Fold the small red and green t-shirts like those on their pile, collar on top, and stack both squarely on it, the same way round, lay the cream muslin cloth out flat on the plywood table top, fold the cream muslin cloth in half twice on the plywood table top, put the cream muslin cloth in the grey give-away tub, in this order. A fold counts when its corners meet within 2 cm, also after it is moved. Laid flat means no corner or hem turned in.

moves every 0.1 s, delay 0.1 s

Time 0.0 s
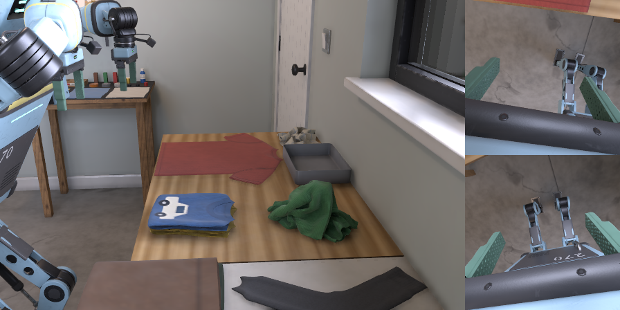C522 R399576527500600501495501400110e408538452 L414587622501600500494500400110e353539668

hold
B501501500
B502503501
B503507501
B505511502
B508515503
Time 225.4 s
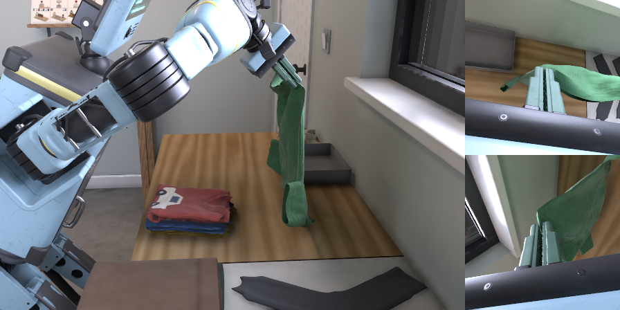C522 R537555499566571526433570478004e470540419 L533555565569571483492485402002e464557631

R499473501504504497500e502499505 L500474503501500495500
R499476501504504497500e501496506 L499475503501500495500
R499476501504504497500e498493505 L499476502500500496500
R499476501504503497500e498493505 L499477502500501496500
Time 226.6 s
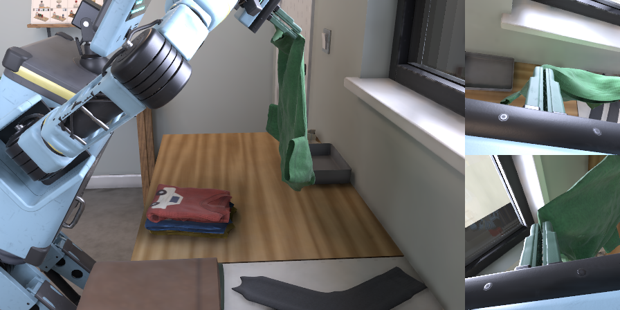C522 R537530500576560525439579496004e470536424 L532531568578560484490487401002e462547628

hold
hold
hold
hold
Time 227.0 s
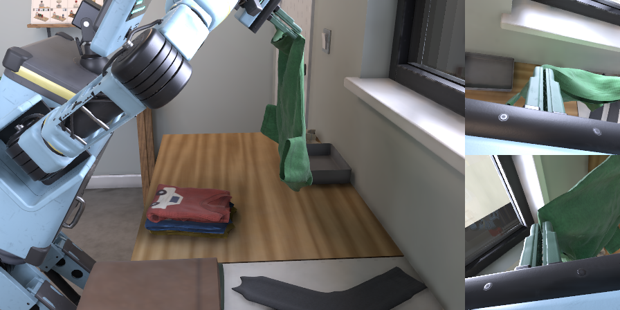C522 R537530500576560525439579496004e470536424 L532531568578560484490487401002e462547628

hold
hold
hold
hold
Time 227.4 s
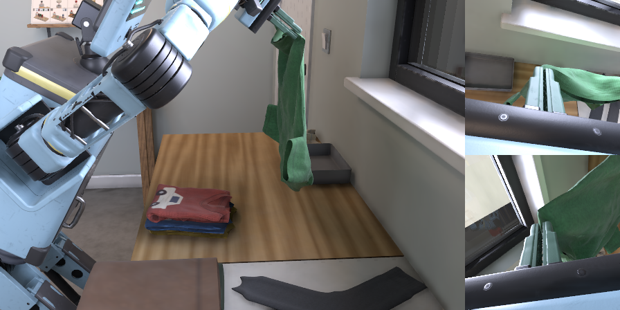C522 R537530500576560525439579496004e470536424 L533531568578560484490487401002e462547628

hold
hold
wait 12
B499501500
B497503500
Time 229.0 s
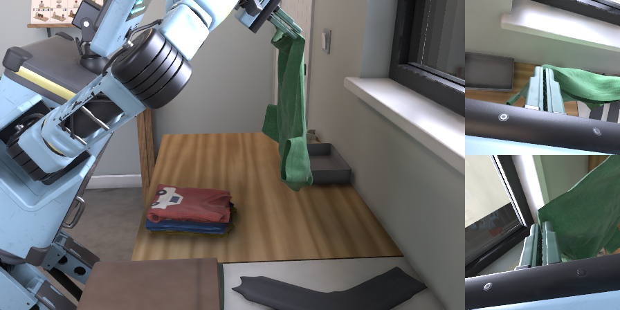C522 R537530500576560525439579496004e470536425 L533531568578560484490487401002e462547628

B493507500
B489510501
B486514501
B483517501
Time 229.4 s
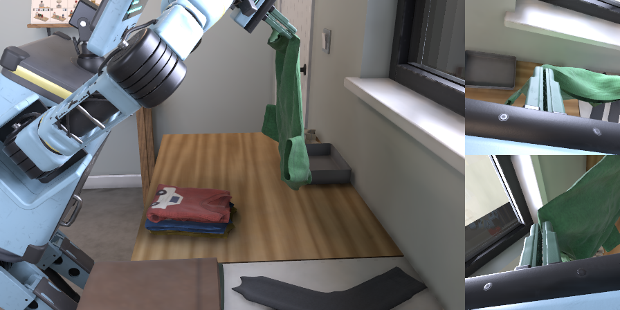C522 R533530504576560526439579496004e466536429 L528531572578560484490487401002e457547632

B480521501
B476524501
B473526501
B471528501
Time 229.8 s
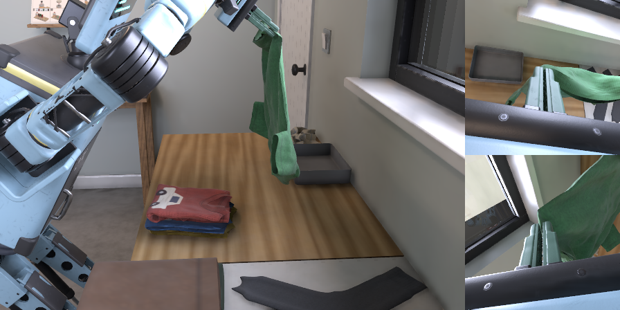C522 R522531514575560526439579496004e456536438 L518531582578560485490487401002e446547642

B469531501
B467533501
B465535502
B463537502
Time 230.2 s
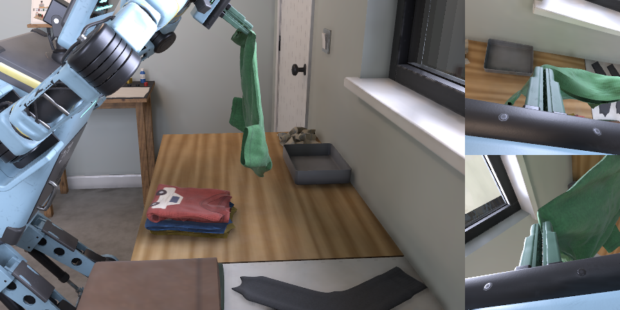C522 R507531528575560526439579496004e441536452 L503531596578560485491487401002e431547656

B462538502
B462538502
B461539502
B461539502
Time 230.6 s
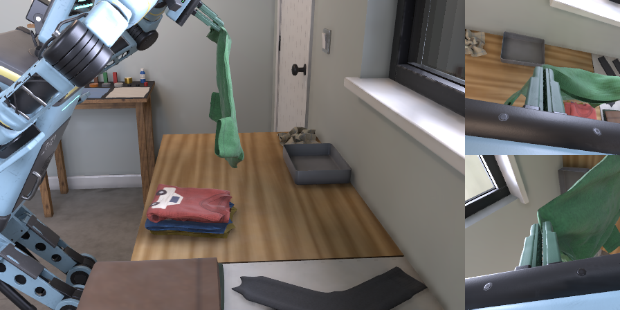C522 R490530545575560527439579495004e424536468 L484531613578560485491487401002e413547672

B461539502
B462538502
B462537501
B463536501
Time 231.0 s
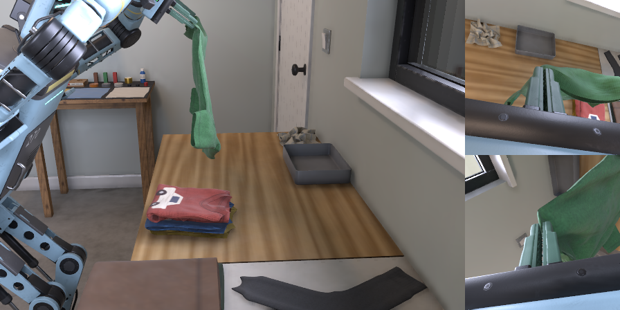C522 R472530561575560527439579495004e407536484 L466531629578560486492487401002e395547688

B465535502
B467533502
B469531501
B471529501
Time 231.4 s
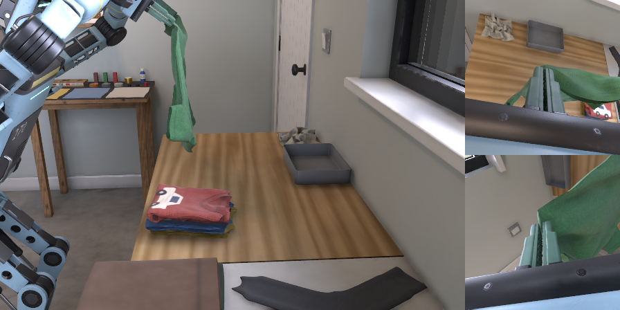C522 R457530576575560527439579495004e392536498 L451531643578560486492487401002e379547702

B474526501
B477523501
B480520501
B483517501
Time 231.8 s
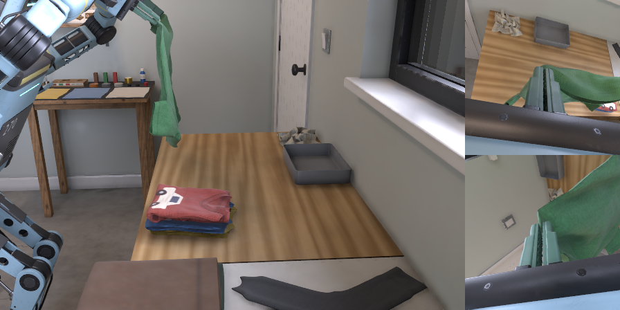C522 R445530586575560527439579494004e381536508 L439531653579560486493487401002e367547712

B486514501
B489511501
B493507500
hold
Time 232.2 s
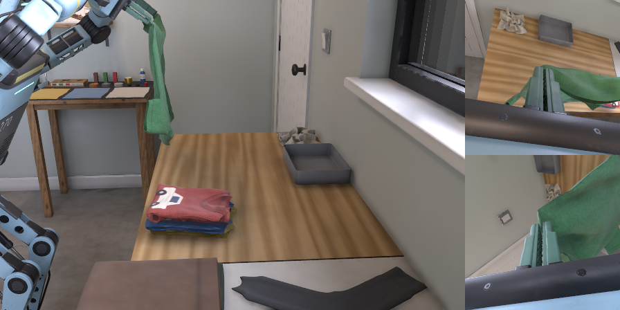C522 R440530591575560528439579494004e376536513 L434531658579560486493487401002e362547716

L502500499
hold
hold
hold
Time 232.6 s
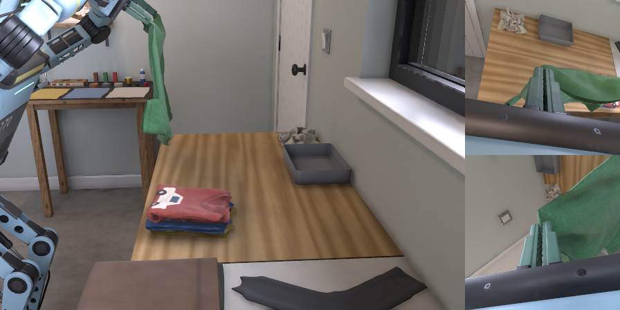C522 R441531590575560528439579494004e376536513 L434531658578560486493487401002e362547716

hold
hold
hold
hold
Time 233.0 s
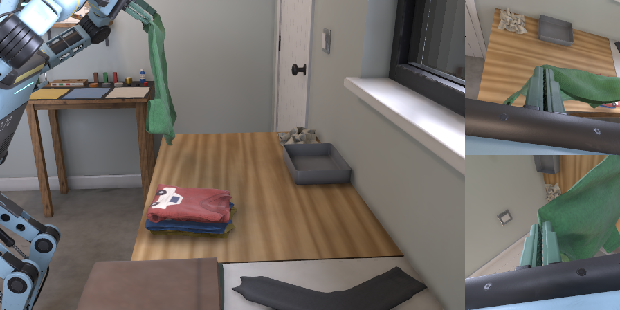C522 R440530590575560528439579494004e376536513 L434531658579560486493487401002e362547716

R492500495 L492501495
R484501489500501501500e498505488 L484502490500501501500
R479502485e499509486 L480503488
R479504486e498508486 L480505487500501501500
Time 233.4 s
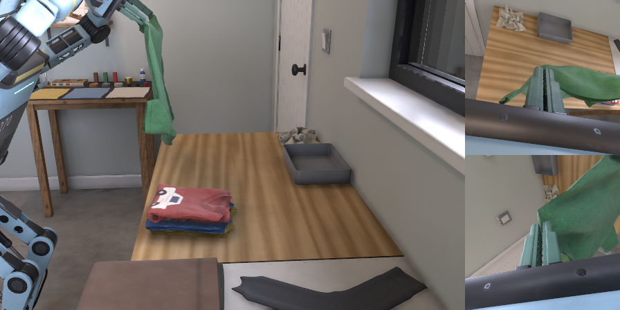C522 R435531587575561527438578495004e375538509 L429531655578561486492487401002e361547717

R480506486500501501500 L480508488500501501500
R480508487 L481508489500501501500
R481510488500501502500 L483510491500501502500
R483511489 L485512493500501502500
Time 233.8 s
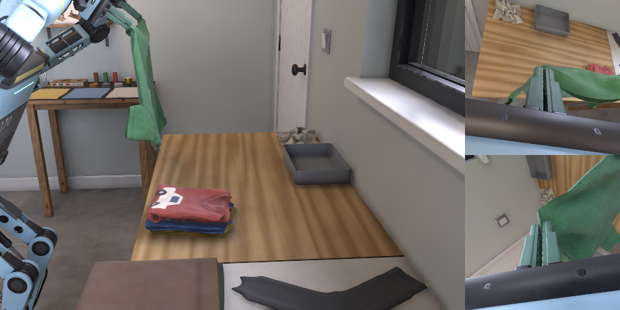C522 R426534581574562526437577496004e373540502 L420535650577562484491487401002e361547717

R486512492499501502500 L487515497500501502500
R488515495499501502500 L489518500500501502500
R490520497500500502500 L491522501500500503500
R491525497500500503500 L492527501500500503500
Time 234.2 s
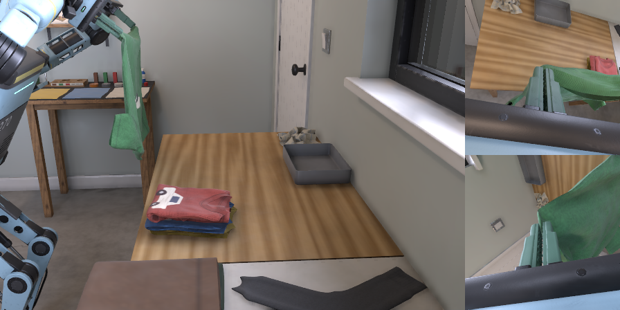C522 R420541579573564525435576496004e371543497 L415543649575564484491486401002e360550720

R491530497500500503500 L492531501501500503500
R492534498500500503500e499512490 L493534502500500503500
R494536498500500503500e499513490 L495535502500500503500
R495537499499500504500e500512492 L496536501500500503500
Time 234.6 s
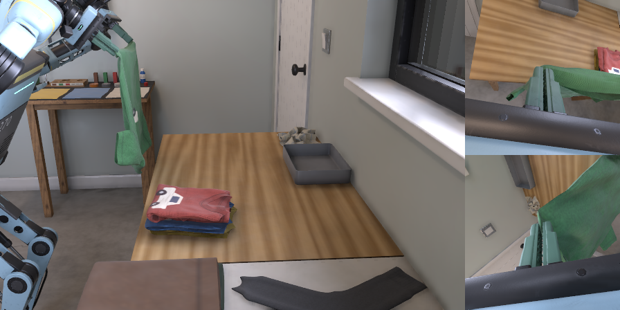C522 R417555578570567525432573496004e371548493 L412557650572567484491486401002e359557724

R497536499499500504500 L498535501500500503500
R498535499500500504500 L499533501500500504500
R499534500500500504500 L500532501500500504500
R500533499500500504500 L501532500500500504500
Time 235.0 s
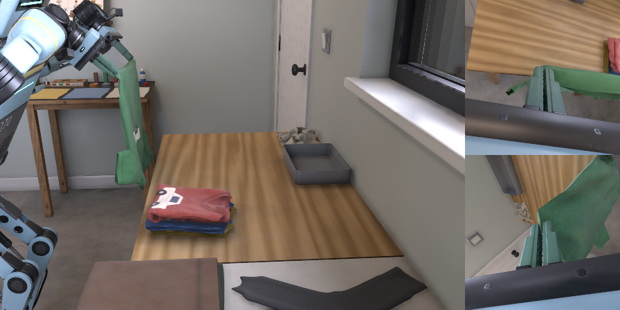C522 R416571577566571525428569496004e372555491 L412572650568571484492485401002e359564727

R501533500500500504500 L502532500500500504500
R501532500500500503500 L501532500500500504500
R501532499499500504500 L502531501500500503500e497511505
R502531499500500504500 L502530501499500503500
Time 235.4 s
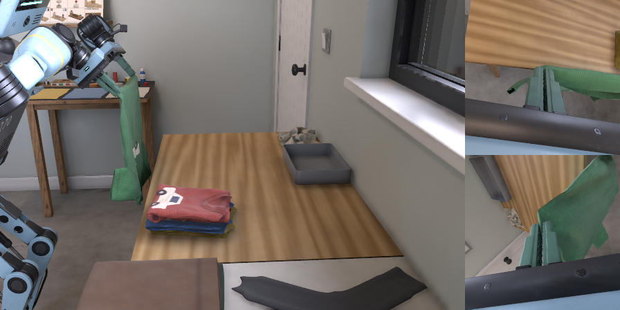C522 R417585577562575525424565495004e373561489 L412586650564575483493484401002e358570729

R502529500500500504500e502512498 L502529501499500504500
R502529500500500504500e501510498 L502528501500500504500
R503528500500500504500 L504526501500500504500
R504527500499500505500 L504526500500500505500
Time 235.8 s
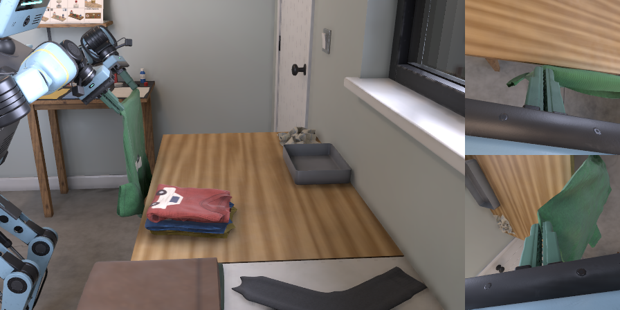C522 R418598577557578525420560495004e374567488 L413598650560578483494483402002e358576730

R505524500499500505500 L505524500500500505500
R506523500500500505500 L506522500500500505500
R506522500500500504500 L506521501499500504500
R506521500500500504500 L506520501499500504500
